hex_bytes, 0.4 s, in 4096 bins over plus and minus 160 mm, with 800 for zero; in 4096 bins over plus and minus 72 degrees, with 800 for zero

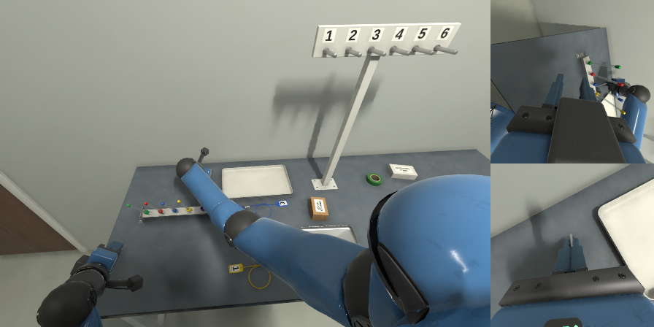R -170 726 658, 13 81 57, 98 0 -22, 5. L -353 584 255, -25 67 70, 40 -58 71, 34. Base. Head -29 44. Camera 744, 0 70 71, 100 0 0

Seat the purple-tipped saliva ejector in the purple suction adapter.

88680074580C7FE809EF4800800800800800800A34800800800800800
